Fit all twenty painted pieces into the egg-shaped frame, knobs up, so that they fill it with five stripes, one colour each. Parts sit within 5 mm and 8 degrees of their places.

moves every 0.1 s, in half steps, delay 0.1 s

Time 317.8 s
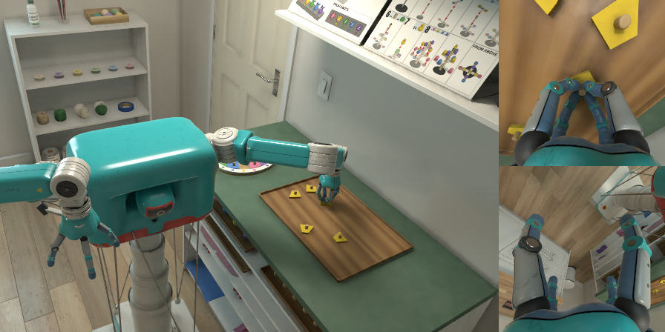C534 R420688427500600500587500549126t500427623i572500623m500572623r428500623e349648427 L598761588500600500480500598009t500511624i512500623m500488624r487500623e570676529

Lt500498499i499500499m500503499r502500499
Lt500492496i493500495m500510495r509500495
L500498502t500488494i487500492m500516492r516500492
L500494502m500515492r515500492
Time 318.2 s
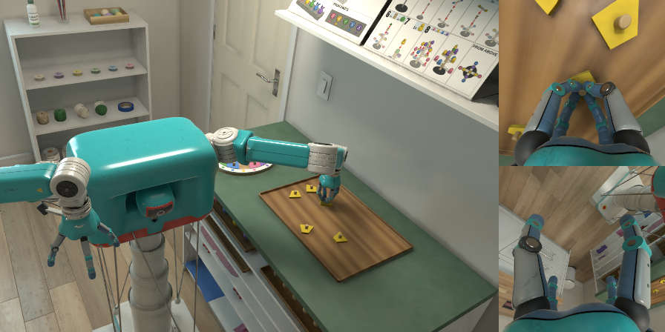C534 R420688427500600500587500549126t500427623i572500623m500572623r428500623e349648427 L598761588500600500480500598008t500510623i509500623m500489624r488500623e570676529

L498486502i488500494r514500493
L496476503
L491464508i488500493m500515491r514500492
L479454520500504500500r515500492
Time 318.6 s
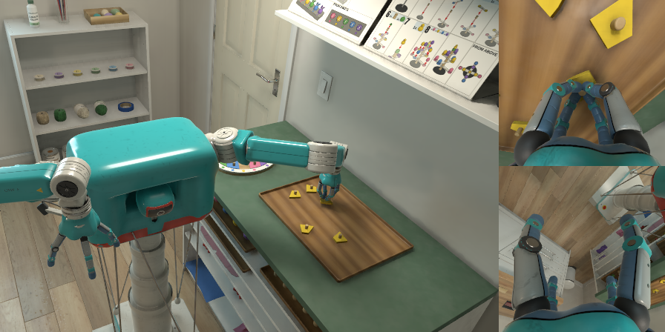C534 R420688427500600500587500549126t500427623i572500623m500572623r428500623e349648427 L598759588500600500480500598007t500509623i509500623m500490623r488500623e570674529

L466448535500510500500t500489494m500516491
L449452554500518500500i487500492r515500491
L434462571500526502500r516500491
L420476582500532502500
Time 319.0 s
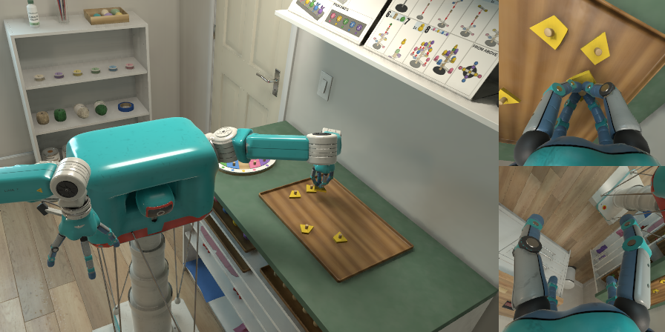C534 R420689427500600500587500549126t500427623i572500623m500572623r428500623e349648427 L589748597500600500490500600006t500509623i509500622m500490623r488500623e569668531

L414488587498536500500t500488493m499517490
L411496590500542500500i486500492m499517490r517500490
L413498589500546502500m499518490
L413498589500548502500
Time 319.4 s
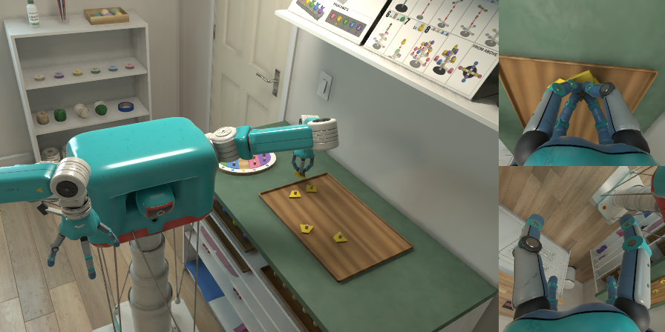C534 R420688427500600500587500549126t500427623i572500623m500572623r428500623e349648427 L571746615500600500518500598006t500509623i508500622m500490623r488500623e572664546

L413498589500548502500t500487493i485500491m499519489r518500489
L411496590500548500500m499519488
L413496589500548500500m499519488
L412498587500548502500m499519488
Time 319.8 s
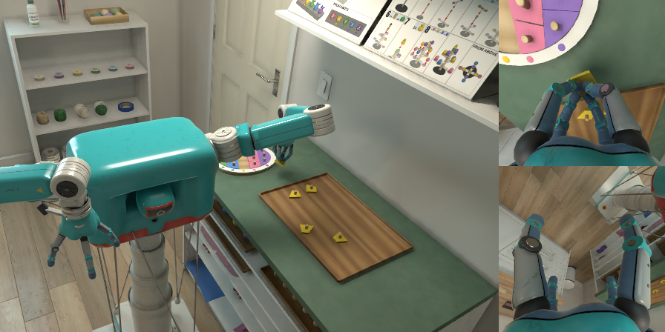C534 R420688427500600500587500549126t500427623i572500623m500572623r428500623e349648427 L552746634500600499551500586006t500509623i508500622m500490623r489500623e571664568

L412498587502548502500
L413498589502546500500
L413498589500544500500
L413500589500540500500
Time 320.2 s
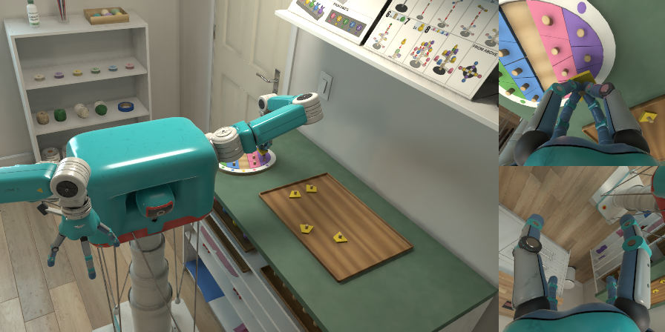C534 R420688427500600500587500549126t500427623i572500623m500572623r428500623e349648427 L533746653500600500577500563006t500509623i508500622m500490623r489500623e565665590

L416508585500536500500
L428516572502530500500m499519488
L443524557502522500500m499519488
L461530542500512502500m499519488
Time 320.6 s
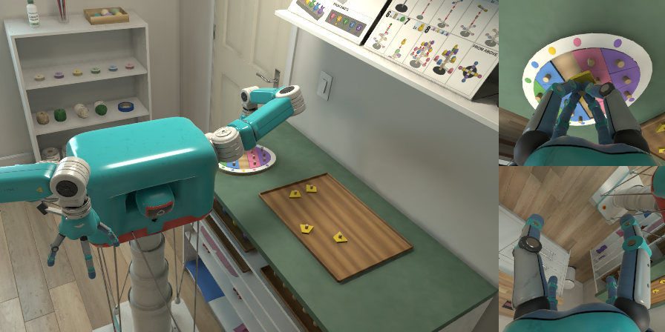C534 R420688427500600500587500549126t500427623i572500623m500572623r428500623e349648427 L517748669500600500590500544006t500509623i508500622m500490623r489500623e551669610

L476530527m499519488
L488522512502502500500m499519489
L495512505m499519489
L498506500m498519488
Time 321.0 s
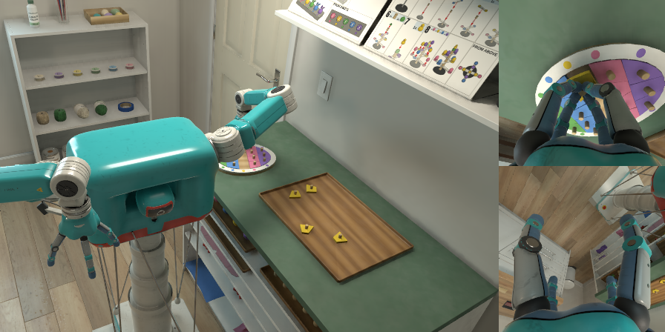C534 R420688427500600500587500549126t500427623i572500623m500572623r428500623e349648427 L511755675500600500592500538006t500509623i508500622m500490623r489500623e545672617

Lm498519488r519500489
Lm498519488
Lm498519488
Lm498519488
Lm498519488
Lm498519488
